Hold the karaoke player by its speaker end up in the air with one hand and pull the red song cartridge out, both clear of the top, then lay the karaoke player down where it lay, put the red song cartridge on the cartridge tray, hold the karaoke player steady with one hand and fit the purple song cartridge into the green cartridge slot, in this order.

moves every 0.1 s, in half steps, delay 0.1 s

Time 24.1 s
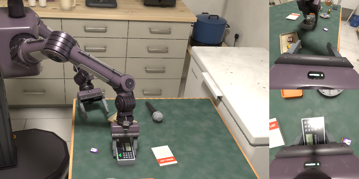C532 R510722475506593463401500486070e445614493 L477713526542541419411500455094e423691655

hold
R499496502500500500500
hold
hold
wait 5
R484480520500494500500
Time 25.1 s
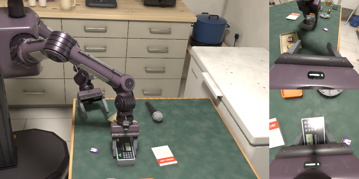C532 R510722475506593463401500486070e445614493 L477713526542541419411500455094e423691655

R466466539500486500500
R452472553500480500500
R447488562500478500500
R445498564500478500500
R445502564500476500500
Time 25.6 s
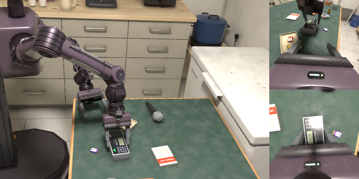C532 R500718488512592464405501470072e435608490 L477713526542540419411501455094e423691655

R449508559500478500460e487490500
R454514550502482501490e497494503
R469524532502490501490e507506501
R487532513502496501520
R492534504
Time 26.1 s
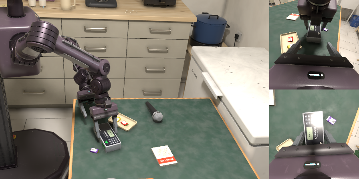C532 R490718499519592465410501456070e433606490 L476712526542540419411501455094e423691655

hold
hold
hold
hold
hold
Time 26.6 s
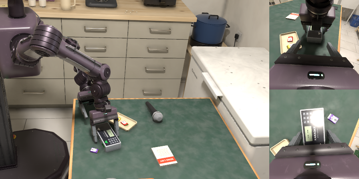C532 R490723500517592466411500455090e434608489 L477713526542541419411500455094e423691655

R499496502
hold
hold
hold
hold
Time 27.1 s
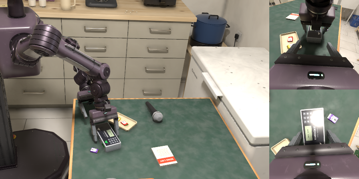C532 R490722500517592466411501455090e434608489 L477713526542541419411500455094e423691655

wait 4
R497498500500500500460
R497498500500500500460
R499498502500500500460
hold
R497498500500500500460
R497498500500500500460
R497498500500500500490
